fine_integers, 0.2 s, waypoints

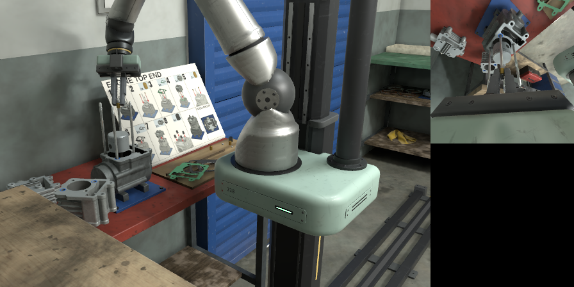R 149 -403 991, 37 34 -86, -68 74 0, 9. Base. Camera 806 510 1273, -71 -62 -35, -65 76 -1
14860,-40265,99146,-9583,24582,2522,866,0,0,0

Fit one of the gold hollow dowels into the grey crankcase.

14868,-40262,95650,-9596,24662,2531,15,-26,-3,0
